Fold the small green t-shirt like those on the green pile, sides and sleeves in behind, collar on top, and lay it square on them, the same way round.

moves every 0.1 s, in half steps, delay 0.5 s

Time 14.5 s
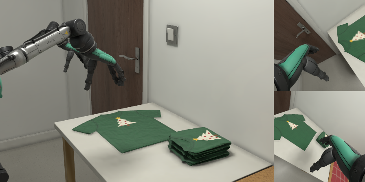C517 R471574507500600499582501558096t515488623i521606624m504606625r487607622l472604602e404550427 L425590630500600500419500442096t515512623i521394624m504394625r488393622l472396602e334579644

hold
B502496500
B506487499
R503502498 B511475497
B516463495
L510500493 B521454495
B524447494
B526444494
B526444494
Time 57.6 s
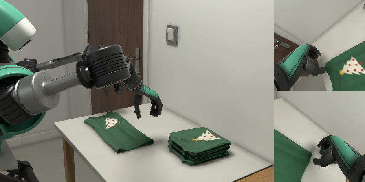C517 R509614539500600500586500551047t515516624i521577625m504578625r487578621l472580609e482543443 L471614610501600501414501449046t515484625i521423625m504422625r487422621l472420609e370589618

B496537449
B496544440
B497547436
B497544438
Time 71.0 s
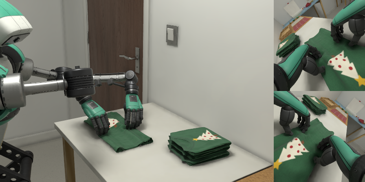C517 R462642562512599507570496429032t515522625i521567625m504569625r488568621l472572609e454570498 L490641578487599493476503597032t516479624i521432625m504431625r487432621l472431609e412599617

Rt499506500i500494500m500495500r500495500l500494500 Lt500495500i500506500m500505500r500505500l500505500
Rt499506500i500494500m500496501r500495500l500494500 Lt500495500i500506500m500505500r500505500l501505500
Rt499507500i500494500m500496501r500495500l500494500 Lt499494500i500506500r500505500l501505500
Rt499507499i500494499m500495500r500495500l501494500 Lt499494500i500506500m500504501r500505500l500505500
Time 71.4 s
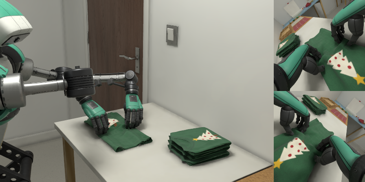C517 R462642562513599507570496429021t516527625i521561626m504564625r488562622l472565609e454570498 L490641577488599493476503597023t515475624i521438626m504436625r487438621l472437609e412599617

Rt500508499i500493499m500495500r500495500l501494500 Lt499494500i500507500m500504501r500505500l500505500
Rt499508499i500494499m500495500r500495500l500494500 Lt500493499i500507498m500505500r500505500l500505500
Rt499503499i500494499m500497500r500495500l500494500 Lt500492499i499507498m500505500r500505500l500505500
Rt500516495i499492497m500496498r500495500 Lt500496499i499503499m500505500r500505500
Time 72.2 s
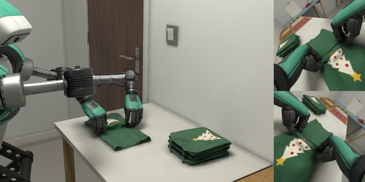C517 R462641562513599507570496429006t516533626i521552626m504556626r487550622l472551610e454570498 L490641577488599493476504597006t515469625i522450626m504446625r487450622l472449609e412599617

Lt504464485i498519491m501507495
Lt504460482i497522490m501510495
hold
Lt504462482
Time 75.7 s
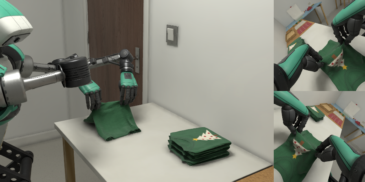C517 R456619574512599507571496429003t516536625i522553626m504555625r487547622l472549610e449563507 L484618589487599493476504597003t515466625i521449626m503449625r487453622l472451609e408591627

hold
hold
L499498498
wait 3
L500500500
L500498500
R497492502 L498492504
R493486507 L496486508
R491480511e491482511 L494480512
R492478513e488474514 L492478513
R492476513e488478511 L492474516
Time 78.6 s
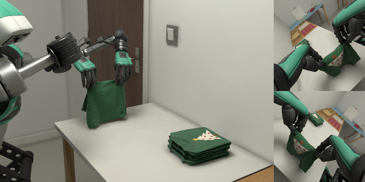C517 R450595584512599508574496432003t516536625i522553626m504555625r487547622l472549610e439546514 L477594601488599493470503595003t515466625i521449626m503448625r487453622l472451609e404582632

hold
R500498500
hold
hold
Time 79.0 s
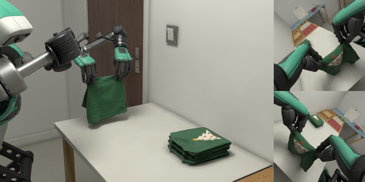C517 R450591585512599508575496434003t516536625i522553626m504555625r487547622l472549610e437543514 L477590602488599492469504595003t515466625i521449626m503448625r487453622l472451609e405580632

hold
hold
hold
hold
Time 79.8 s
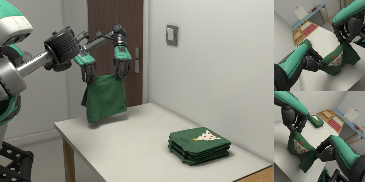C517 R450591585512599508575496434003t516536625i522553626m504555625r487547622l472549610e437543514 L477590602488599492469503595003t515466625i521449626m503448625r487453622l472451609e405580633

hold
hold
hold
hold
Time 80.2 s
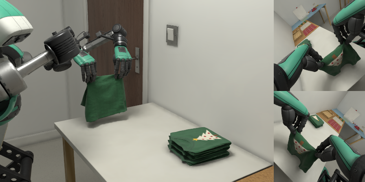C517 R450591585512599508575496434003t516536625i522553626m504555625r487547622l472549610e437543514 L477590602488599492469503595003t515466625i521449626m503448625r487453622l472451609e405580633

hold
hold
hold
hold
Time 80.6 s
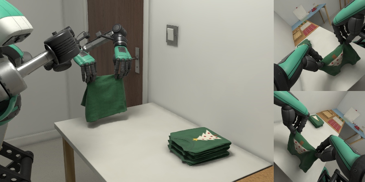C517 R450591585512599508575496434003t516536625i522553626m504555625r487547622l472549610e437543514 L477590602488599492469503595003t515466625i521449626m503448625r487453622l472451609e405580633

hold
hold
hold
hold
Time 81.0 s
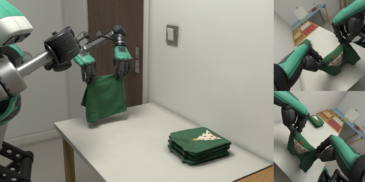C517 R450591585512599508575496434003t516536625i522553626m504555625r487547622l472549610e437543514 L477590602488599492469503595003t515466625i521449626m503448625r487453622l472451609e405580633

hold
hold
hold
hold
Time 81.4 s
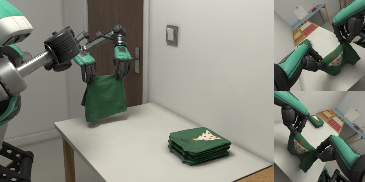C517 R450591585512599508575496434003t516536625i522553626m504555625r487547622l472549610e437543514 L477590602488599492469503595003t515466625i521449626m503448625r487453622l472451609e405580633

hold
hold
hold
hold
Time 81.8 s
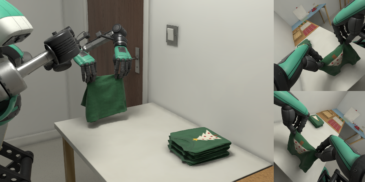C517 R450591585512599508575496434003t516536625i522553626m504555625r487547622l472549610e437543514 L477590602488599492469503595003t515466625i521449626m503448625r487453622l472451609e405580633

hold
hold
hold
hold
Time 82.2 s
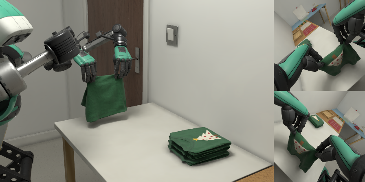C517 R450591585512599508575496434003t516536625i522553626m504555625r487547622l472549610e437543514 L477590602488599492469503595003t515466625i521449626m503448625r487453622l472451609e405580633

R503500490500496500500 L501498494500496500500
R507500483500490500500 L501498492500490500500
R512498479500488500500 L503498490500488500500
R514498478500486500500 L505498489500486500500
R514498475500486500500 L503498488500486500500
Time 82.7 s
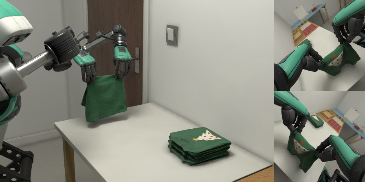C517 R450591585512599508575496434003t516536625i522553626m504555625r487547622l472549610e437543514 L477590602488599492469503595003t515466625i521449626m503448625r487453622l472451609e405580633

R514498472500484500500 L503498488500484500500
R516498471500482500500 L502498486500482500500
R518498470500482500500e519490452 L504498485499482498500
R519498469498482501500e512480449 L503500483499482498500
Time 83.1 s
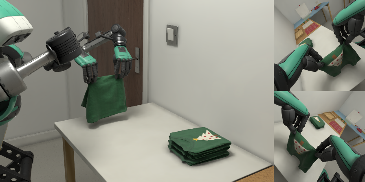C517 R453591580511599509581496442003t517536625i522553626m504554625r487547622l472549610e441542508 L478590599488599491460503591003t514466625i521449626m503448625r487452622l472451609e404581633

R521498468498480501500e507472445 L503500483500480500500
R521498465500478500500e511482443 L504498482500478500500
R523498464500478500500e514492441 L503496480500478500500
R526498464500478500500 L502498479500478500500
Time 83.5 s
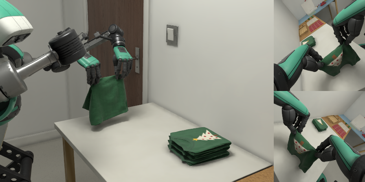C517 R456591574510599511588496453003t517536625i522553626m504554625r487547622l472549610e446541499 L479590596490599490448504586003t514466625i521449626m503448626r487452622l472451609e402582635

R526498464500478500500 L502498479500476500500
R526500464500476500500 L504500478500476500500e490496507
R526498464500476500500 L502498476500476500500
R527498463500476500500 L502496476500476500500
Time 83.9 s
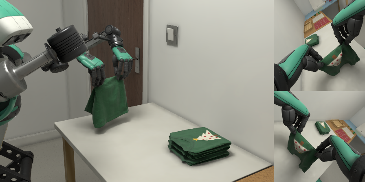C517 R460591567508599512594497465002t517536625i522553626m504554625r487547622l472549610e448537487 L479590593491599488437504578002t514466625i521449626m503448626r487452622l472451609e400583636

R529498464500476500500 L501498474500476500500
R527498466500476500500e507524438 L501498474499476498500
R527498466500476500500 L501498474499476498500
R528498467500476500500 L501498474500476500500m502512494
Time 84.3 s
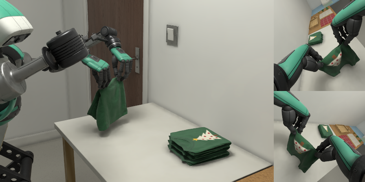C517 R466591560506599513598497482002t518536625i522553626m504553625r487547622l472549610e451538473 L480590588493599487424503565002t513466625i521449626m503448626r487452622l472451609e398582637

R528498467500476500500 L500498473500476500500
R527498468500478500500m500491496 L500498473500478500500
R526498471500478500500 L501500474500478500500
R526498474502478499500 L500498476500478500500
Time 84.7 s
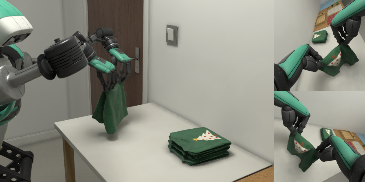C517 R472590552503599514600497500002t518537625i522553626m504553625r487547622l472549610e452543460 L481590583496599486414504550003t513466625i521449626m503448626r487452622l472451609e397582638

R526498474502480499500i497476489 L500498476500480500500
R523498474499480498500 L500498476500482500500
R522500476500482500500t501538481 L501498477500482500500
R520498480500482500500 L500498480500482500500
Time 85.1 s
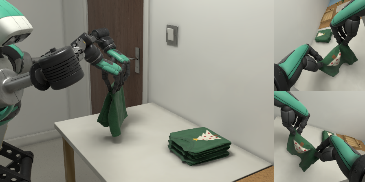C517 R478590546501599514598497518001t519536625i522553626m504552625r487547622l472549610e451547448 L481590577499599485406504535003t513466625i521449626m505447626r487452622l472451609e399581637

R519498482500484500500 L500498480500482500500
R517498483500486500500t501539480i497475488m501491495 L500498480500484500500
R515498484500486500500e492506481 L499498481502486499500
R514498485500486500500m501491496e491502484 L500500483500488500500
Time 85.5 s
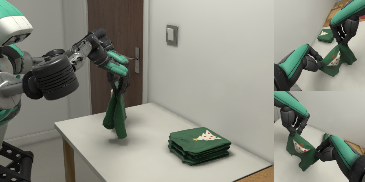C517 R483590540499599514595496532001t519537625i521553626m503552625r487547622l472549610e449551440 L482589572501599485402504521003t512466625i521449626m505447626r487452622l472451609e401581635

R512498486500490500500 L499500486500490500500e510490493
R507500493500494500500 L500500493
L500496497
hold
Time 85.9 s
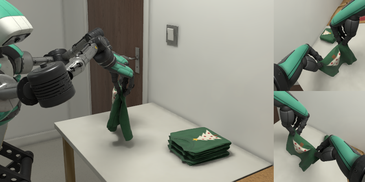C517 R487590536497599514590497544000t519537625i521553627m503552624r487547622l472549610e447553436 L482589567503599486400504508002t512466625i521450626m505447626r487452623l472451609e404580633

hold
hold
hold
hold
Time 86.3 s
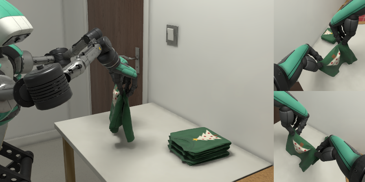C517 R489590535496599514588497547000t519537625i521553627m503551625r487547622l472549610e446554434 L482589566503599486400504504002t512466625i521450626m505447626r487452623l472451609e405578632

R500498500
hold
hold
hold
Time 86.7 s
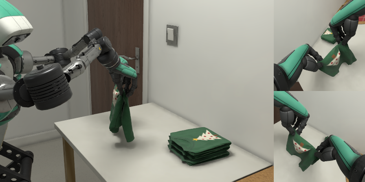C517 R489590535496599514588497547000t519537625i521553627m503551625r487547622l472549610e446554434 L482589566503599486400504504002t512466625i521450626m505447626r487452623l472451609e405579632

hold
hold
hold
R495500506500498500500 L493500507500498500500
R491502514 L488500514500496500500
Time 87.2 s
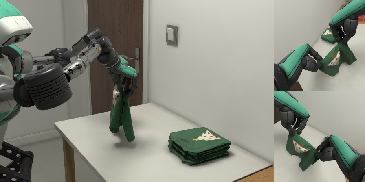C517 R489590535496599514588497547000t519537625i521553627m503551625r487547622l472549610e446554434 L482589566503599486400504504002t512466625i521450626m505447626r487452623l472451609e405579632

R488502521500496500500 L484502519500496500500
R486500522500496500500 L482502520500496500500
R486500525500496500500 L480500524500496500500
R484502526500496500500 L479500525501496502500
R482502530500494500500 L478502528501496502500
R481502531500494500500 L477502529500494500500
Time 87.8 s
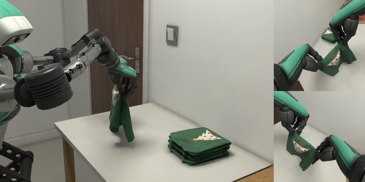C517 R487590537496599514587496549000t519537625i521553627m503551625r487547622l472549610e447553436 L480590568504599486400504502002t512466625i521450626m505447626r487452623l472451609e403579634

R482502533500494500500 L475502530500494500500
R480502534500494500500 L475502533500494500500
R479502535500494500500 L473504534500494500500
R480504534500494500500e506488528 L473502534500494500500
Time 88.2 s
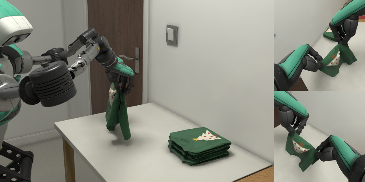C517 R484591542496599514586497551000t520537625i521553627m503551625r487547622l472549610e449553440 L476590573504599486400503500002t512466625i521450626m505447627r487451623l472451609e398579638

R480504534500494500500e506490525 L473502534501494502500
R479502535500494500500 L472502533500494503500
R479502535500494500500 L472504533498494501500
R481500536502494499500 L475500533500494500500
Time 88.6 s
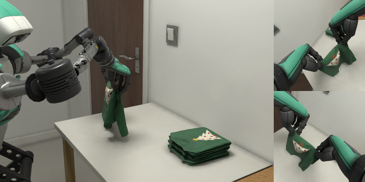C517 R480591550495599513583497555000t520537625i521553627m503551625r487547622l472549610e452552445 L471591580504599486400504495002t512466625i521450626m505447627r487451623l472451609e390580642

R480502534502494499500 L475502530501494502500
R481502531500494500500 L477502529500494500500
R482504530501494502500 L477502529500494500500
R483504527501494502500 L478502528
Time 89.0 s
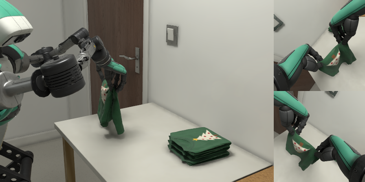C517 R476592558495599513581497559000t520537625i521553627m503551625r487547622l472549610e453551452 L464592588505599486401503490002t512466625i521450626m505447627r487451623l472451609e381580646

R484502526500496500500 L480502524500496500500
R486500522500496500500e501490522 L482502520500496500500
R487500519500496500500 L486502518500496500500
R492500516 L487500517
